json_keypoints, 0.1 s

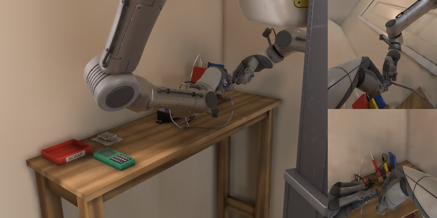R 616 -71 114, -14 71 -69, 99 5 -15, 10, tips 17 32 122, 18 70 124, 6 47 80, -11 43 71. L 609 -41 113, 64 -64 -42, -18 41 -90, 0, tips 17 -42 135, 18 -59 136, 7 -49 68, -11 -47 60. Base. Camera -574 415 449, 93 -18 -31, -21 -98 -4
{"right": {"points": [632.0, -156.2, 197.4, 600.7, -71.8, 116.6, 630.6, -70.4, 112.1], "thumb": [16.6, 31.9, 122.0], "index": [18.0, 70.1, 123.5], "middle": [6.2, 46.7, 80.2], "ring": [-10.7, 43.4, 70.9]}, "left": {"points": [532.7, 36.6, 163.3, 607.6, -36.7, 104.1, 611.2, -44.8, 122.0], "thumb": [17.1, -42.0, 134.7], "index": [17.8, -59.3, 136.1], "middle": [6.8, -48.8, 67.7], "ring": [-11.0, -46.6, 60.1]}, "base": [0.0, 0.0, 0.000]}

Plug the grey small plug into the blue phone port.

{"right": {"points": [633.7, -143.5, 192.3, 600.0, -63.1, 108.5, 630.0, -61.9, 103.1], "thumb": [16.4, 31.7, 122.1], "index": [17.9, 70.1, 123.5], "middle": [6.1, 46.8, 80.4], "ring": [-10.7, 43.9, 70.6]}, "left": {"points": [532.6, 36.5, 163.4, 607.4, -36.7, 103.9, 611.1, -45.1, 122.3], "thumb": [19.1, -62.2, 127.5], "index": [21.5, -38.8, 127.5], "middle": [6.8, -48.8, 67.9], "ring": [-11.0, -47.0, 60.5]}, "base": [0.1, 0.0, 0.000]}
